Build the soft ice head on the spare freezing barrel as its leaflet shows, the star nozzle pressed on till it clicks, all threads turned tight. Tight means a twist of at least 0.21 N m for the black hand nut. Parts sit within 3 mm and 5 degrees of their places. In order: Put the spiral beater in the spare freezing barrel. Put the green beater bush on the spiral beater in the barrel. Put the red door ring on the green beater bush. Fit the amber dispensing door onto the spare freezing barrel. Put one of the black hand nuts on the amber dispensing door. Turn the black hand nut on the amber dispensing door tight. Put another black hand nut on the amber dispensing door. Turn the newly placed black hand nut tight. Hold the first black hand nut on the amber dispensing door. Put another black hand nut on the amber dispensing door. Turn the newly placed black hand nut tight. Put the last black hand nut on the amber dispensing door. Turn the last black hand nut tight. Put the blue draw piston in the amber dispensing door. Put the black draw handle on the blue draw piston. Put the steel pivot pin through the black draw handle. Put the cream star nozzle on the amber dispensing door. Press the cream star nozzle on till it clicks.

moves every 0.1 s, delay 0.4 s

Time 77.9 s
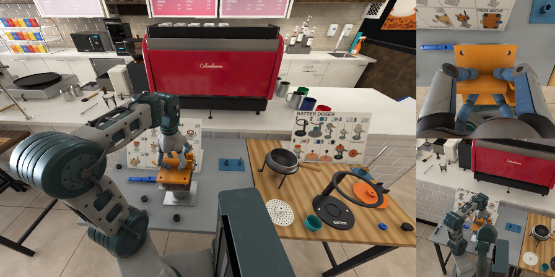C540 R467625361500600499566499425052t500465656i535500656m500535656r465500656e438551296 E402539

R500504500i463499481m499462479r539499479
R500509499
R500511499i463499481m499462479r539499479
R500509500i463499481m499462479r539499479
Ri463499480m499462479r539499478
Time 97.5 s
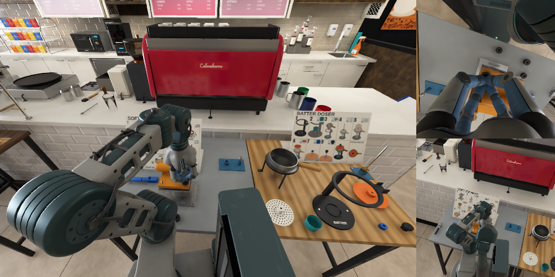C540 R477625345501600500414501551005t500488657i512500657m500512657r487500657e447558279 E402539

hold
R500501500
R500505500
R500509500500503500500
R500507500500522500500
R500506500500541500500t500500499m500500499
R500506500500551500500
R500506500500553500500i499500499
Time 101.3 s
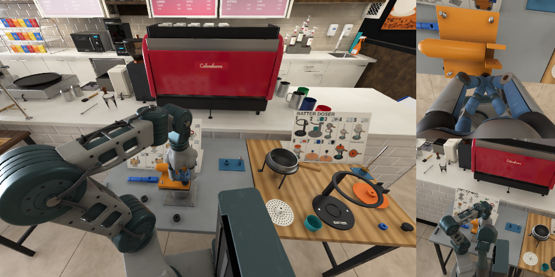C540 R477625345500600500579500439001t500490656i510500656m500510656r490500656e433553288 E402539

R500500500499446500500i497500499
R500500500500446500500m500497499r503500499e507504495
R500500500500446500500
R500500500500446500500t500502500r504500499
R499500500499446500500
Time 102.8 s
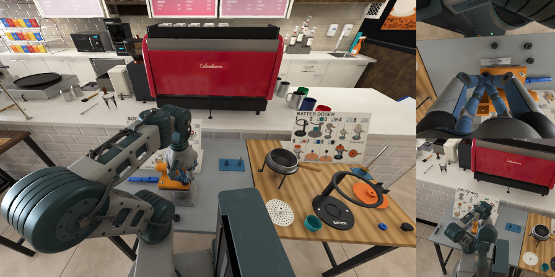C540 R477625345501600500431500572007t500487658i513500658m500513658r487500658e444558280 E402539

R500500500500446500500
R500500500500446500500
R500500500500450500500
R500500500500468501500
hold
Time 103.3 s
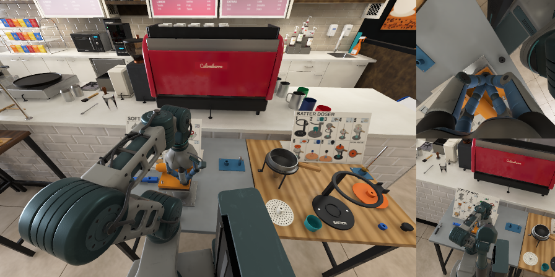C540 R477625345501600500402501481007t500488658i513500658m500513658r487500658e453559277 E402539

hold
hold
R500505500
R500510500500504500500
R500508500500522500500
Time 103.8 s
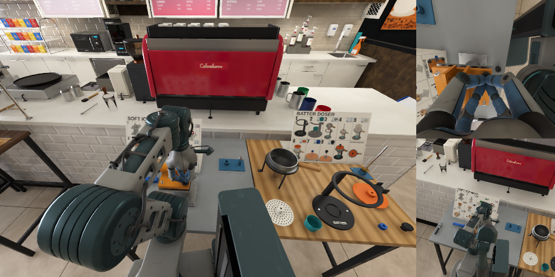C540 R477626345500600500429500430007t500488658i512500658m500513658r487500658e460560275 E402539

R500506500500542500500
R499506500500552500500
R499505500500555500500
R499505500499555500500
R499505501499555500500m500499500
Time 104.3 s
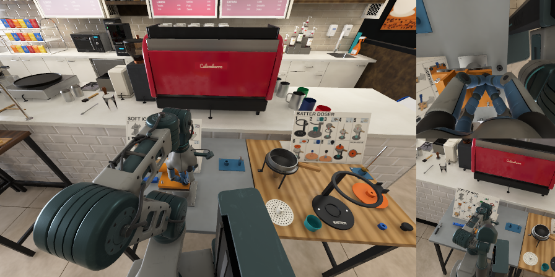C540 R477627345500600500411500455006t500488658i512500658m500513658r488500658e457559276 E402539

R499505501500555500500
R499505501500555500500
R499505501500555500500
R499505501500555500500
R499505501500555500500
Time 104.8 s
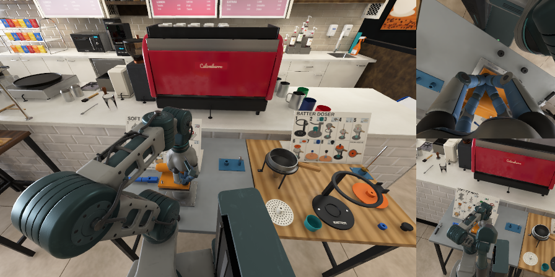C540 R477627345500600500409500541006t500488658i512500658m500512658r488500657e449558279 E402539

R499505501500555500500
R499505501500555500500i501500500
R499505501500555500500t500501500
R499505501500555500500
R499505501500555500500
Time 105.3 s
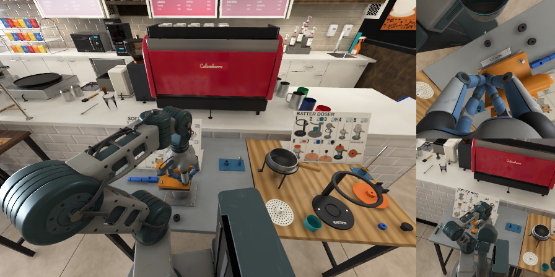C540 R477627345500600500495500600006t500487658i512500657m500512657r488500657e440556283 E402539

R500505501500555501500t500501500
R500505501500555501500
R499505501500555500500
R499505501500555500500
R500505501500555500500t500501500r501500500
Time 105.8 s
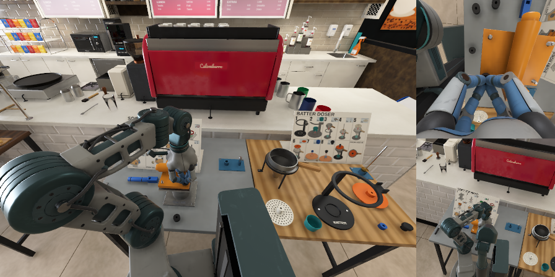C540 R477627345500600500575500566005t500488658i512500657m500512657r488500657e437555286 E402539

R500505501500555500500
R500505501500555500500
R500505501500555500500
R500505501500555499500
R500505501500555499500
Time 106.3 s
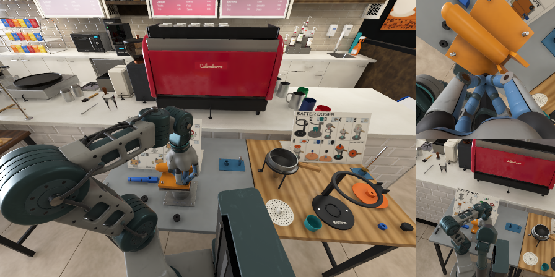C540 R477627345499600500593500463005t500488658i512500657m500512657r488500658e434553288 E402539

R500505501500555500500i499500500
R500505501500551500500r501500500
R500500501500533500500
R500496501500509500500r502500500
R500495500500480500500r501500500
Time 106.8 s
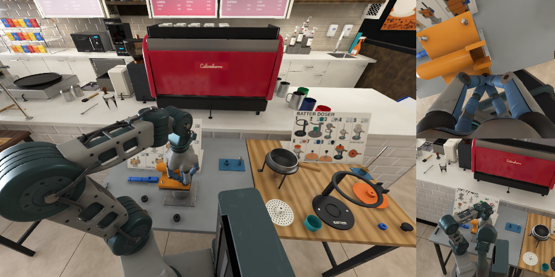C540 R477627345500600500529500404005t500488658i513500657m500512658r488500658e433553289 E402539

R500497500500458500500t500500499
R500499500500448500500e503503497
R500500500500446500500
R500500500500446500500
R500500500500446500500t500501500
